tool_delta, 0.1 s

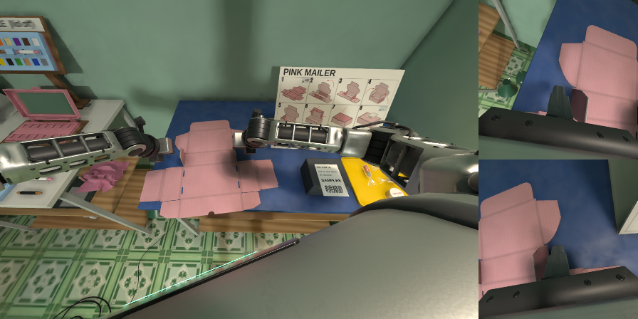R 20 485 407, -15 86 48, 99 12 11, 0. L -268 486 377, 5 86 51, 99 -12 10, 0. Base. Head -19 55. Camera 1313, 0 82 57, 100 0 0

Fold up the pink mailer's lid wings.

R538515525495500497501 L537486526506500502501 B500500500 E500500
